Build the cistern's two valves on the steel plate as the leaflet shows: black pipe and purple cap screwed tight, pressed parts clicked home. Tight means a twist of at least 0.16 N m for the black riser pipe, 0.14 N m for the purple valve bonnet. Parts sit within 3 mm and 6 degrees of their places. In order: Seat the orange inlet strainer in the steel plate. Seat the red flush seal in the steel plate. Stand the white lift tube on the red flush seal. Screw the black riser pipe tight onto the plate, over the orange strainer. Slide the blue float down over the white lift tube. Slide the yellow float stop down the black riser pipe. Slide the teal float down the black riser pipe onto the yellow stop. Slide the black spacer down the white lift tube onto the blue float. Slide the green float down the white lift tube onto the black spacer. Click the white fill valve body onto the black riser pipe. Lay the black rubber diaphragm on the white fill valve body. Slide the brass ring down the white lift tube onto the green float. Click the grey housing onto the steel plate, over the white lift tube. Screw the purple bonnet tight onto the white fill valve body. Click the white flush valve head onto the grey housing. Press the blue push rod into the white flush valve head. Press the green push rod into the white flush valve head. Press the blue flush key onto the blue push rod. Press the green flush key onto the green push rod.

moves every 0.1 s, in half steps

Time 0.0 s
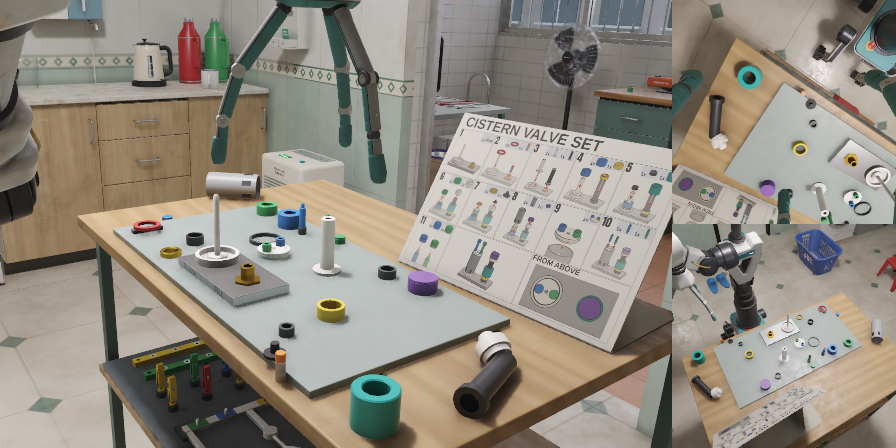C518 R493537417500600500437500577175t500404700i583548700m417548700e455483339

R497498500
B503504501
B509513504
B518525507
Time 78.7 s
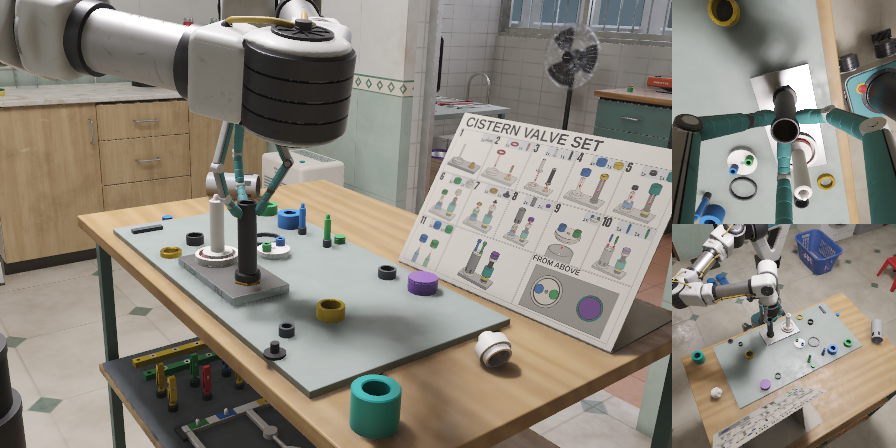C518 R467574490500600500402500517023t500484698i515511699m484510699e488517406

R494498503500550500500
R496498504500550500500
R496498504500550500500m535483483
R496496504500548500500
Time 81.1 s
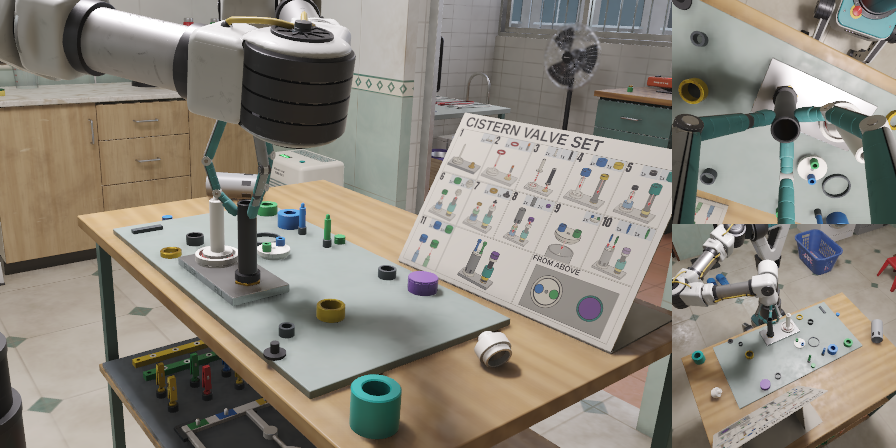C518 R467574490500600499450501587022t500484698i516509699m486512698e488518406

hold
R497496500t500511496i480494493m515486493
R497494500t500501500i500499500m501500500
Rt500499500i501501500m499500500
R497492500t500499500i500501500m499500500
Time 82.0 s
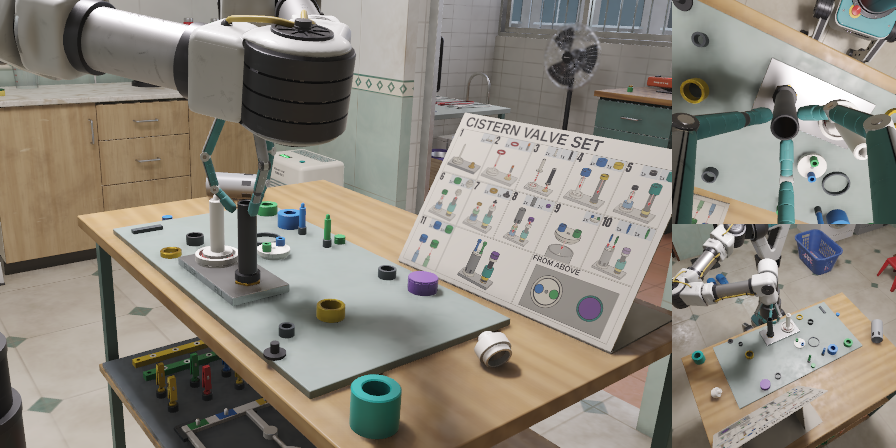C518 R467572490500600500451500587035t500478698i521512699m480514699e488517407

R501446521500480500500t500482501i515508500m484507500
R503450544500458500500t500484500i514508500m486507500
R505472572500430500500t500490500e523490569
R508492594500410500500e524490584
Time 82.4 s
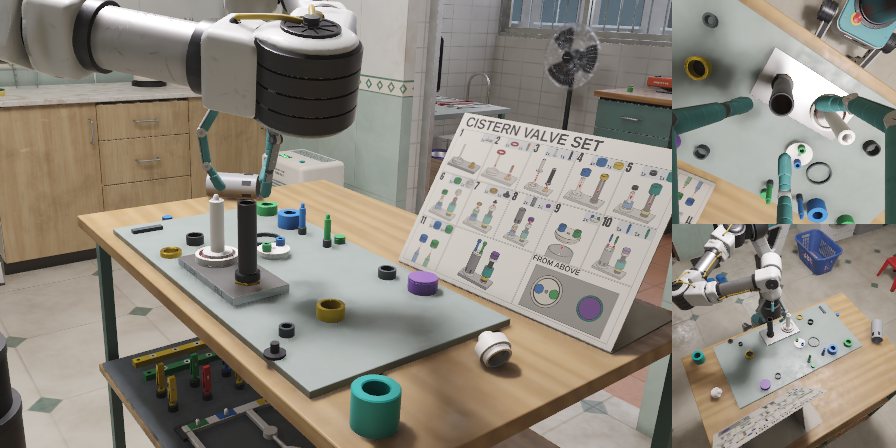C518 R468565495500600500435500576075t500456699i538522699m463523699e491516414

R509512606501396499500i501501500e520498594
R512522612501390499500e515508595
R513526614501388499500
R513528614501388499500
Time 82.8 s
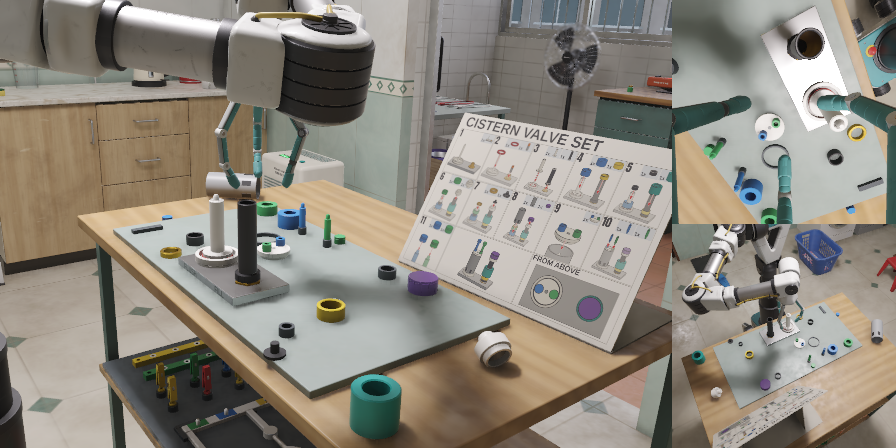C518 R470568513500600500404500527077t500455699i539523699m462523699e494516431

R511528614501386499500
R511528614501386499500
R511528614503386500500
R512528615503388500500
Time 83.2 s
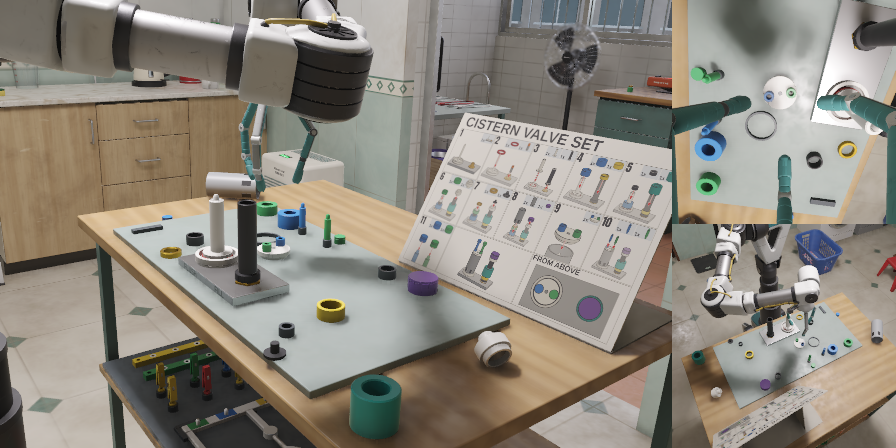C518 R472573531500600499406499465077t500455699i539523699m462523699e494518448

R512528615503388500500
R512528612501386499500
R512530612501386499500
R512532612503386500500
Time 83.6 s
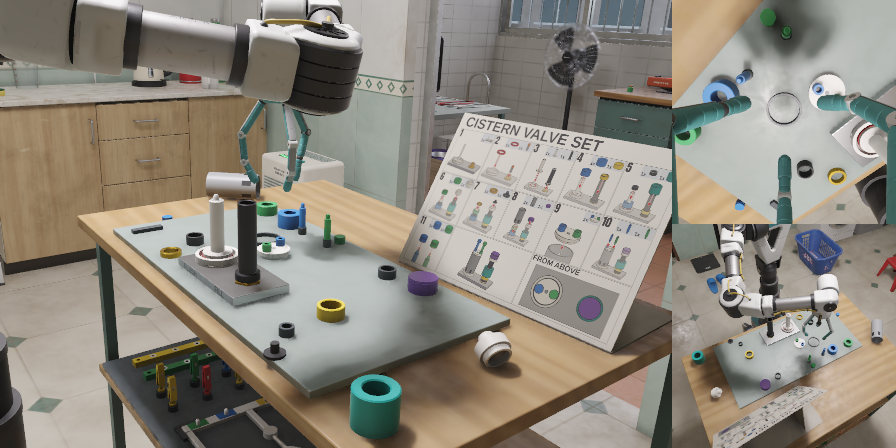C518 R475578550499600499445499416077t500455699i539523699m462523699e491519464

R512538612503388500500
R509546606504394499500
R508558591503410497500
R506562571503428497500
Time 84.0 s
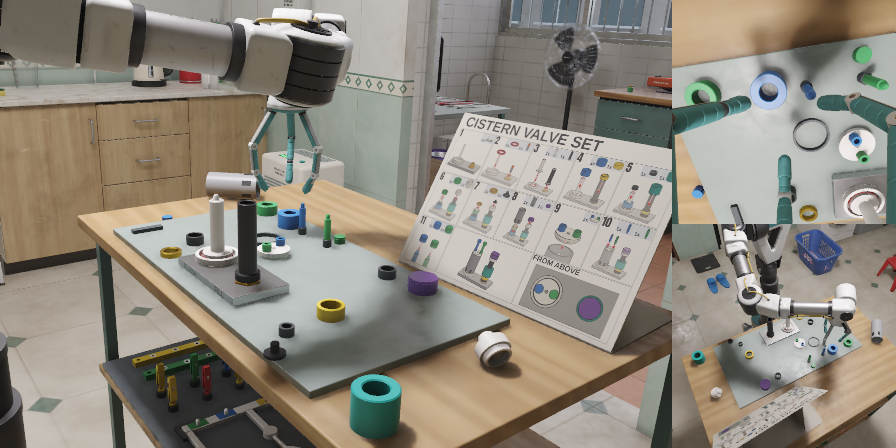C518 R477585567499600499502499400077t500455699i539523699m462523699e485519479

R503556544501454499500
R501542521503474500500
R500524508
hold
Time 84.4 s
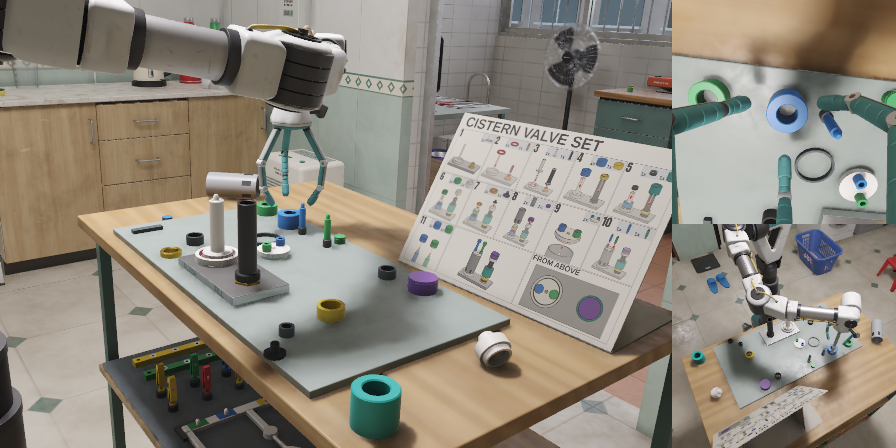C518 R478593573499600499522500403077t500455699i539523699m462523699e482522484

hold
R497500500
hold
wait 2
R497512497499500499500t500503500i498499500m502498500
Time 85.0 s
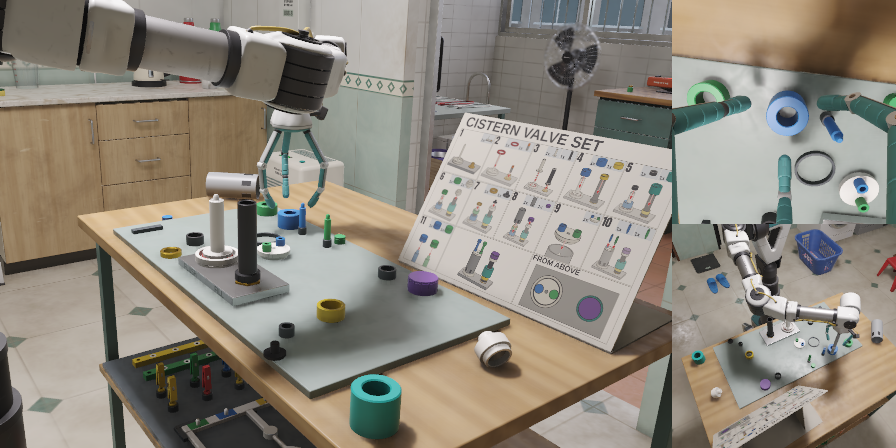C518 R478594573499600500522500403077t500455699i539523699m462523699e482522484

R499526496t500505500i496498500m504497500
R499536496500498497500t500505500i496498500
R499534496t500505500i496498500m504497500
R497526497t500505500i496497500m504498500
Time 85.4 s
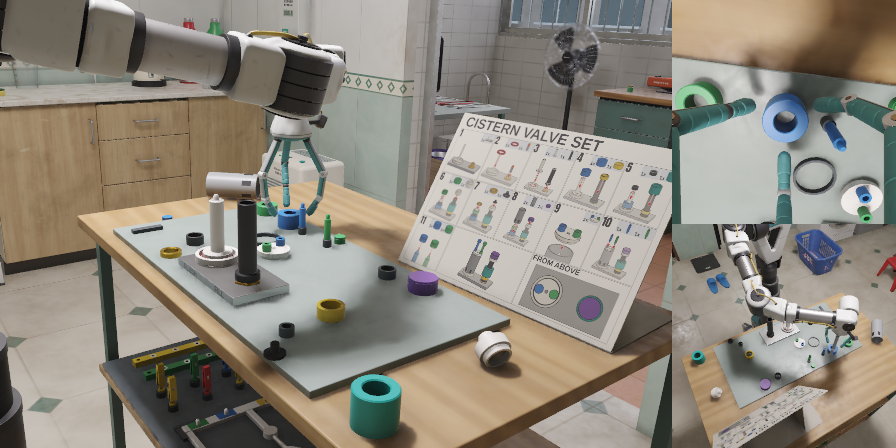C518 R478599573500600500523500403067t500461699i535520699m466520699e482524483

R499518499t500505500i496497500m504498500
R497510500t500505500i496498500m504498500
Rt500505500i496498500m504498500
R497500500t500505500i496498500m503498500
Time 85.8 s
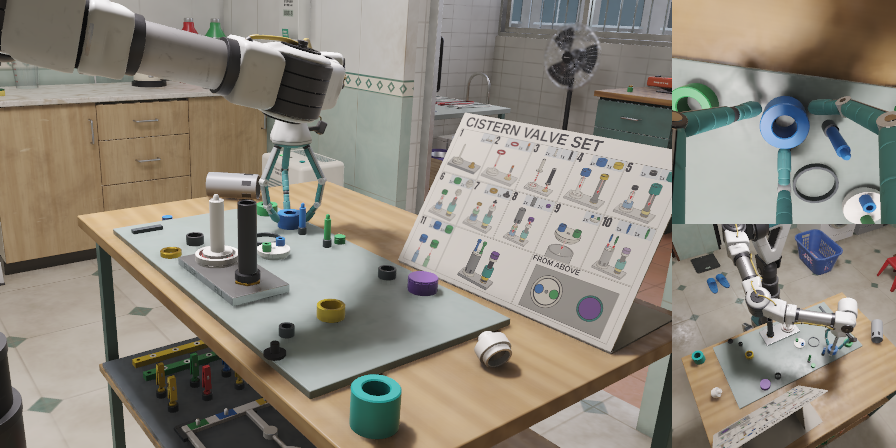C518 R478602573500600500523500403054t500468699i530517699m471517699e482526483

Rt500505500i496498500m504498500
Rt500505500i496498500m503498500
Rt500505500i496497500m503498500
Rt500502500i497498500
Rt500507498i491494498m509494498
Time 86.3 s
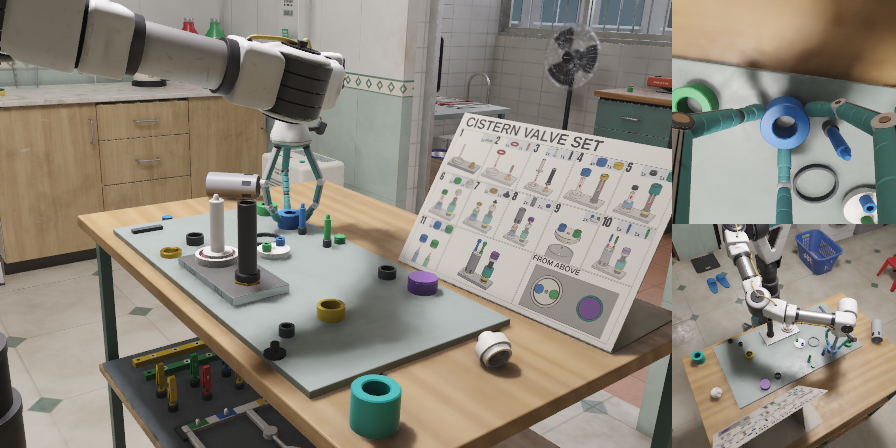C518 R478602573500600500523500403046t500473700i526515700m474515699e482526483

Rt500512496i484491495m515491496
R499498499t500514496i482489494m517490495
hold
Ri484489495
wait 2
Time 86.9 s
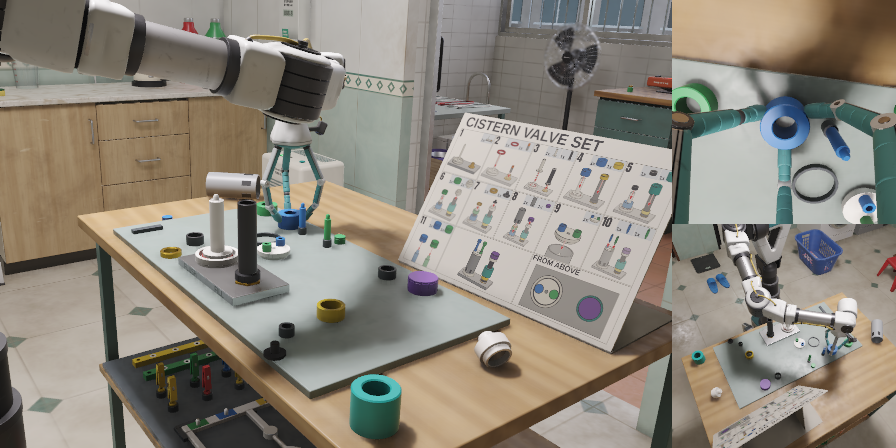C518 R478602572500600500523500403044t500474699i525515699m475515699e482526483

R496476498
R495454494
R487422477
R476402454497502500500
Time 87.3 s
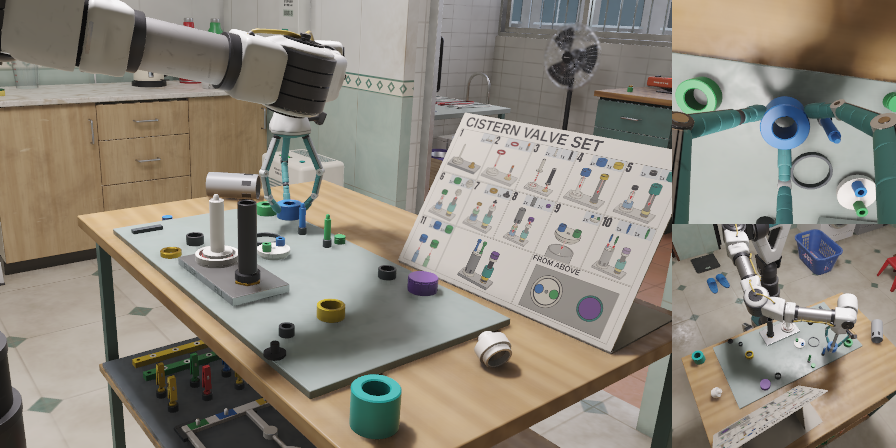C518 R478594571500600500523500403044t500474699i525515699m475515699e483523482

R463394425499504501500
R455400402499506501500
R446414384499508501500
R442424374497508500500
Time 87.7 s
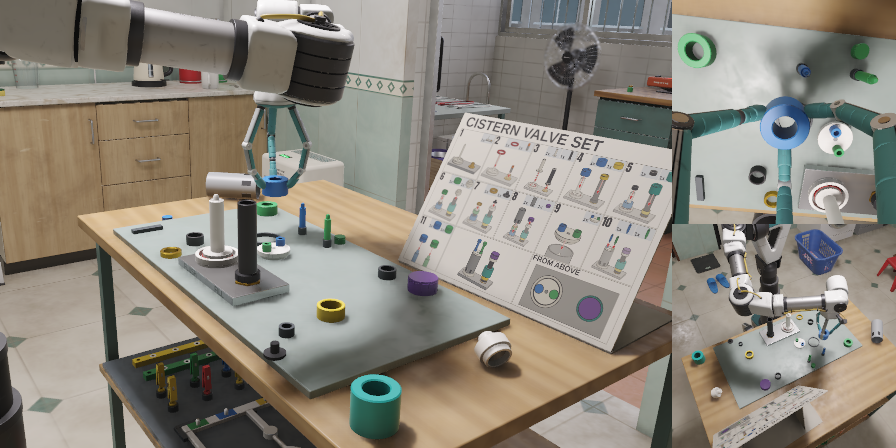C518 R471579555500600500520500402044t500474699i525515699m475515699e489517471

R439434368497508500500
R438440364497508500500
R438444364499508501500e520474399
R436446365499508501500e516458400
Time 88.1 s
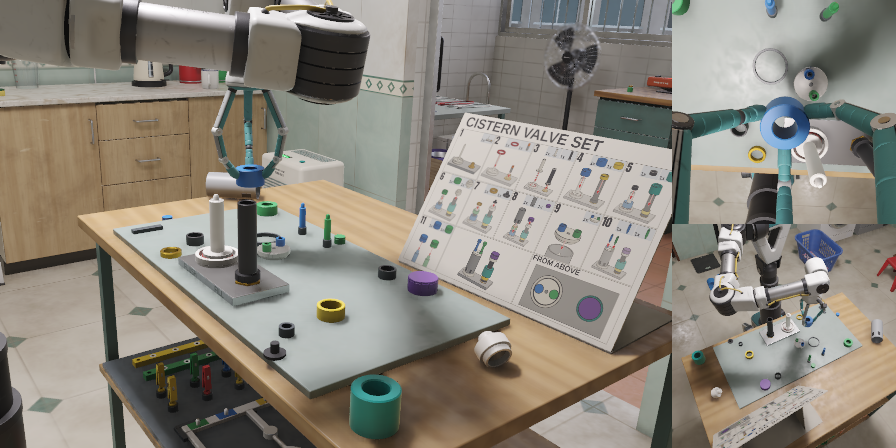C518 R461569534501600501516500401044t500474699i525515699m475515699e493514455

R440454372497508503500e512460404
R444464385497508503500e507472411
R453488407m517489495
R465510431499504501500
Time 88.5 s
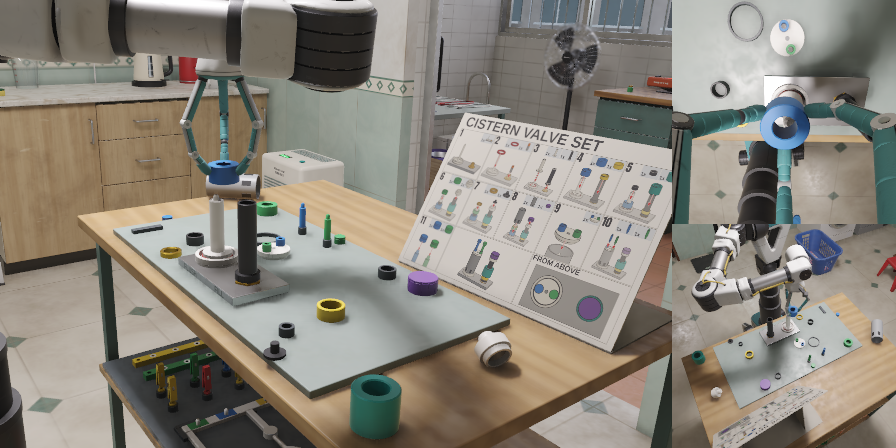C518 R453565515500600500512500401044t500474699i525515699m475515699e495509440

R477524458
R488526481497502500500
R495518494
hold
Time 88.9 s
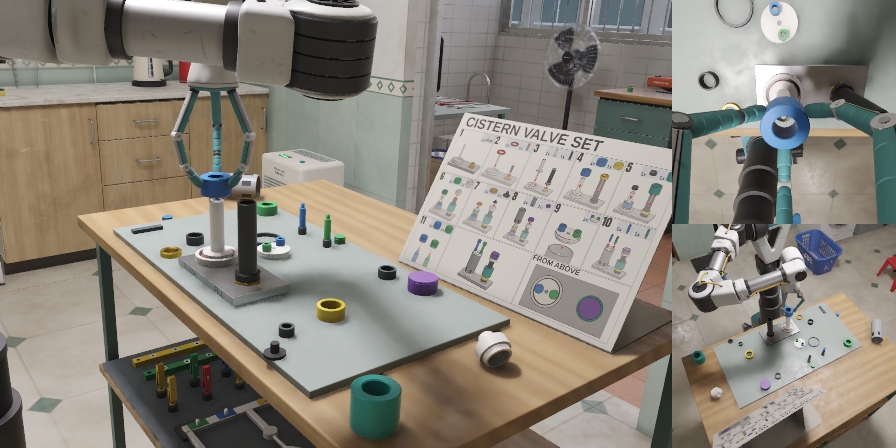C518 R452569512500600499511499401043t500474699i525515699m475515699e495511437

hold
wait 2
R497500500
R499504501
R499508501i485488495m516489495
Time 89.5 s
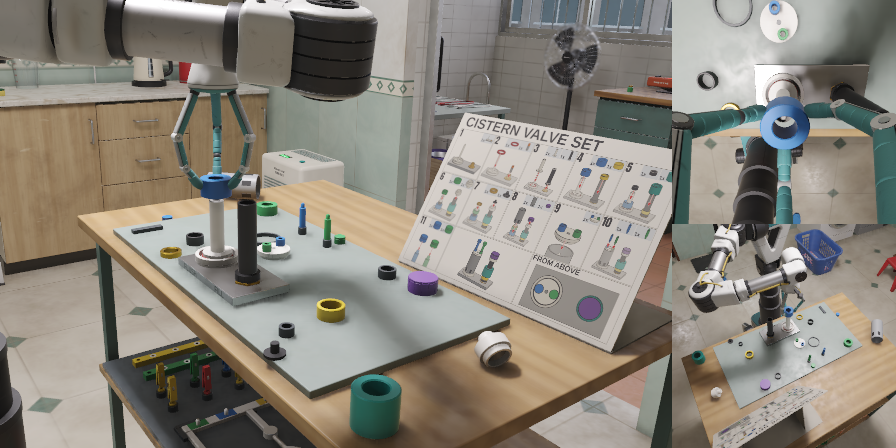C518 R452569512500600499511499401043t500474699i525515699m475515699e495511437

R499510501
R497508500
R496508501
R496508501
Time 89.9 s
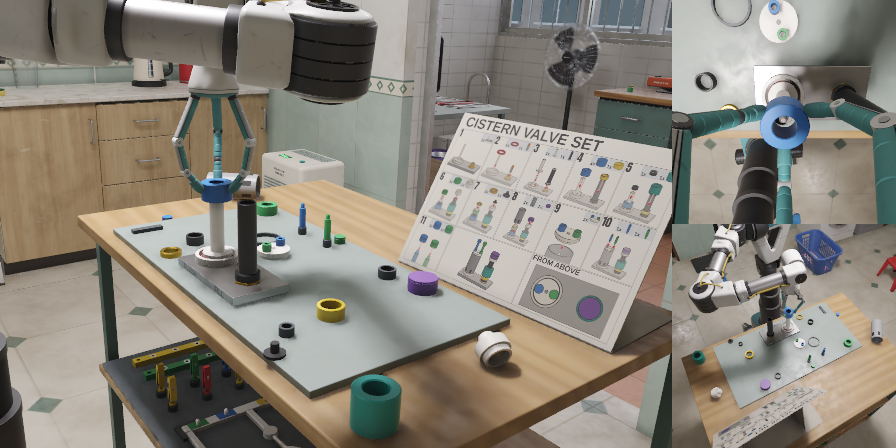C518 R452571512500600499511499401044t500474699i525515699m475515699e495512437

R496510501
R497498500
hold
R497490500
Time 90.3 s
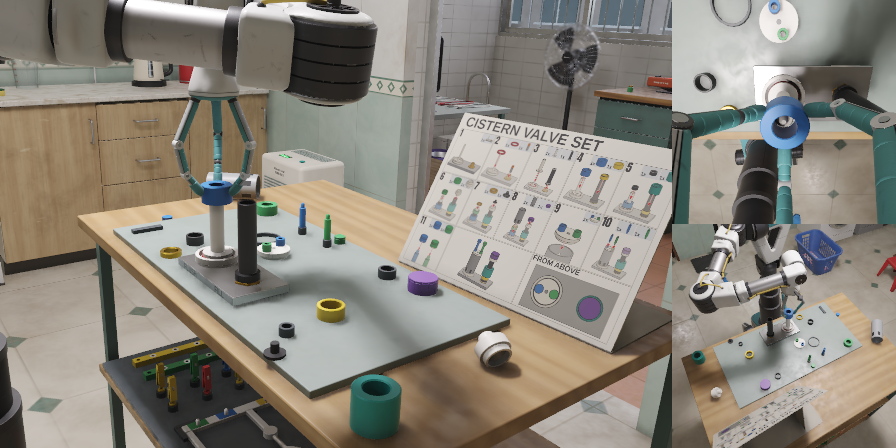C518 R452572512500600499511499401044t500474699i525514699m475515699e494512436

hold
hold
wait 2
R497496500t500512497i484489495m515488495
R497494500
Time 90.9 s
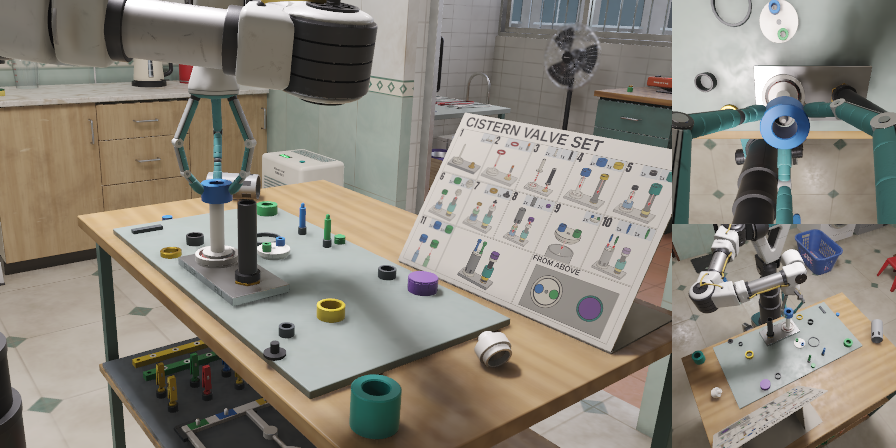C518 R452571512500600499511499401044t500474699i525514699m475515699e495512437

R496492501
hold
R496498501
R497504503
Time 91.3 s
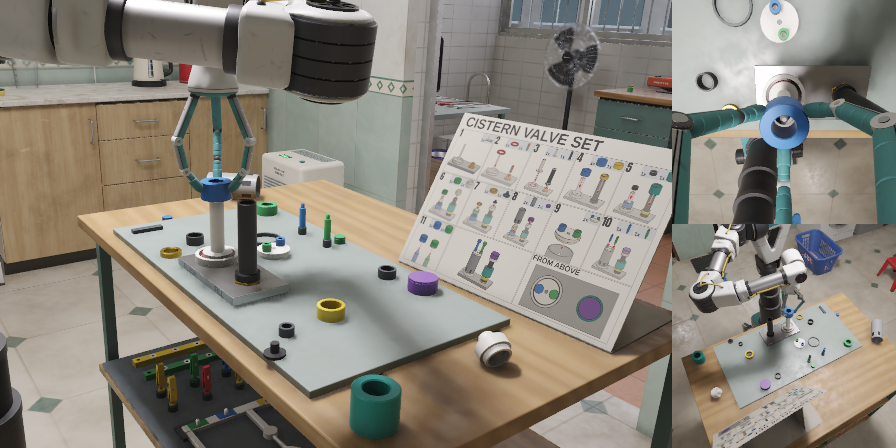C518 R452570512500600499511499401044t500473699i525514699m475514699e495512437

R496508501
R497510500
R497508500
hold
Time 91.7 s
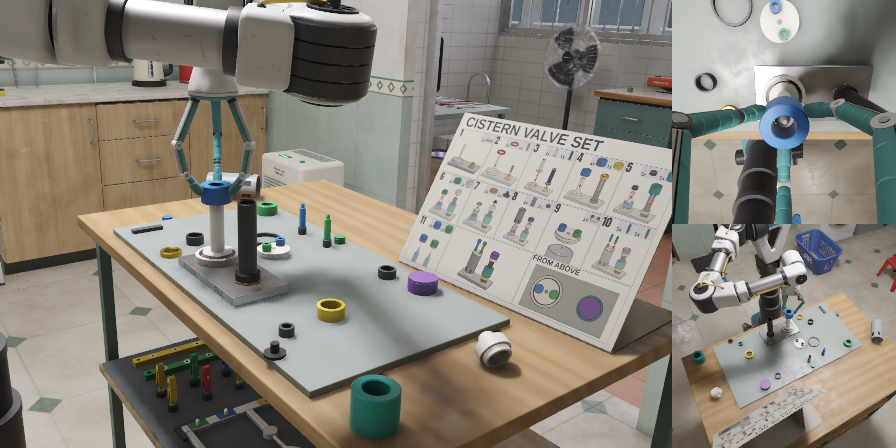C518 R452572512500600499511499401044t500473699i525514699m475514699e494513437

hold
hold
R497520500
R497544500
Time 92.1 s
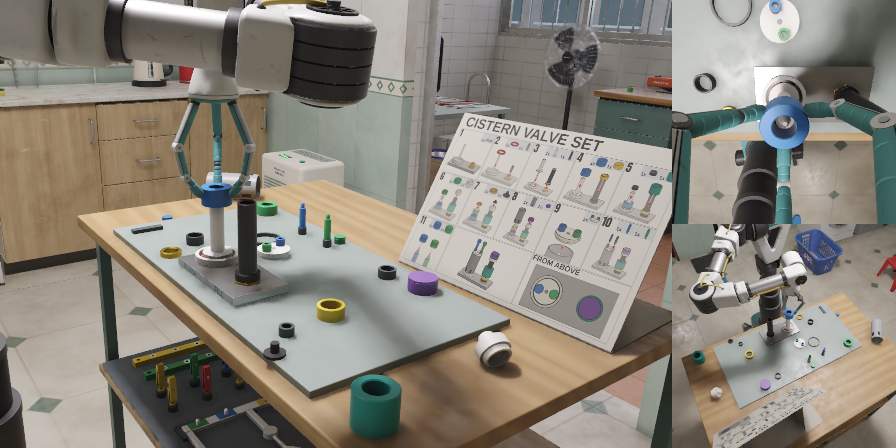C518 R452574512500600499511499401044t500473699i525514699m475514699e494513437

R497570500
R497582500
R496582501
R496572498
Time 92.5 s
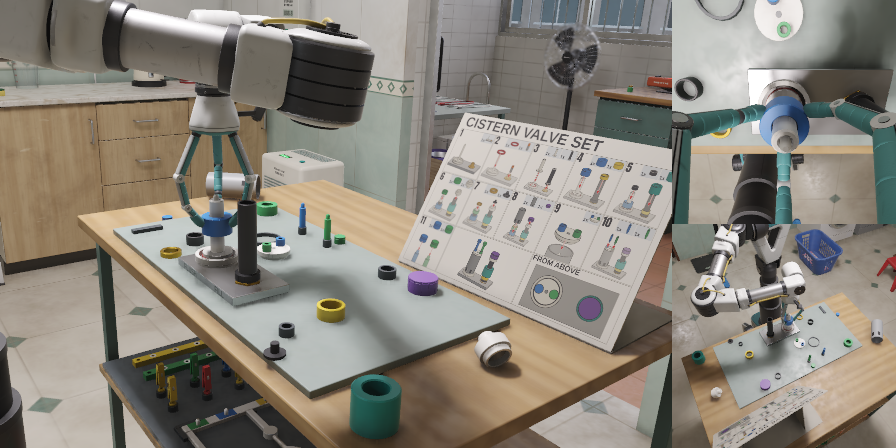C518 R452587512500600499511499401044t500473699i525514699m475514699e494519436

R497554500
R497538500
hold
hold
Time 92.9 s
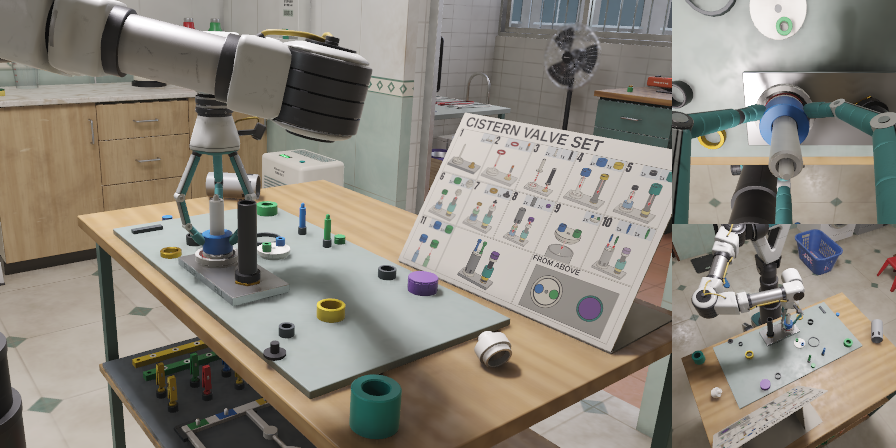C518 R452593512500600499511499401044t500473699i525514699m475514699e493522435

R497500500
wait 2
R497496500t500506499i492494498m508494498
Rt500499500i500500501m500500501
R496494501i501501500m499501500
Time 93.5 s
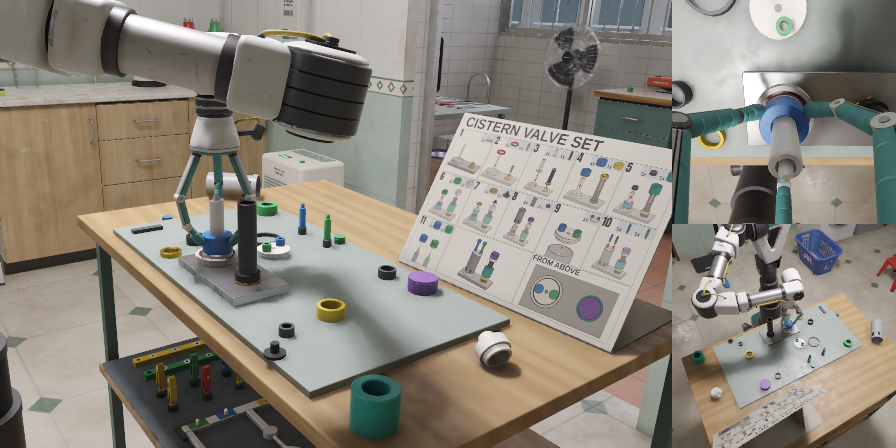C518 R452593512500600499511499401045t500472699i526515700m474515699e493522435

R496494501t500499500i501501500m499501500
R497492503t500499499i502501499m498501499
R499488501t500498500
R497472500t500491500i507504500m493504500
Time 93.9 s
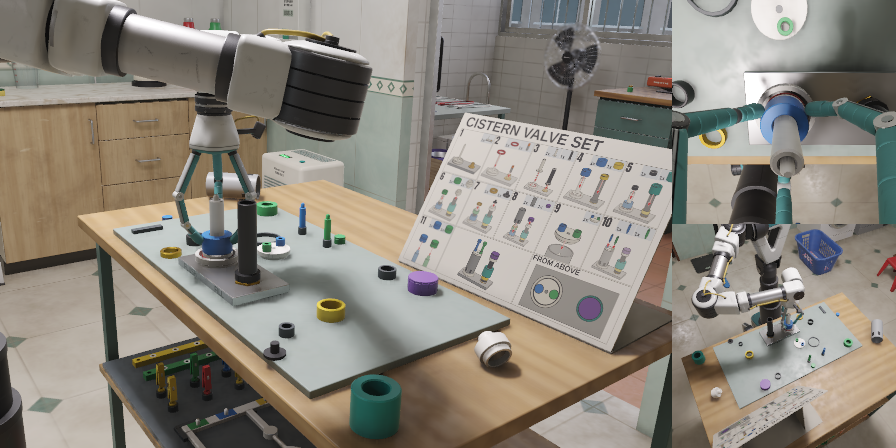C518 R452593512500600499511499401050t500470699i528516699m472516699e493522435

R497450500t500489500i507504500m493504500
R497414500t500492500
R499388499m497501500e508448500
R502374496e509440497
